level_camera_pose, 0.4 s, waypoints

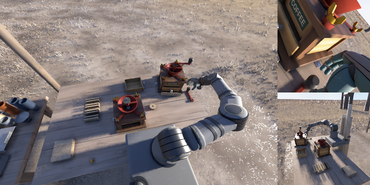R 424 675 545, 0 100 -1, -37 1 93, 44, tips 13 11 104, 18 67 105, 3 68 105. Base. Head -11 54. Camera 1524, 0 81 58, 100 0 0
R606669386500600499463501593044t500500500i500500500m500500500 B500500500 E500500

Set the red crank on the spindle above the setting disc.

R606676387500600501462499593044m500499500 E500499
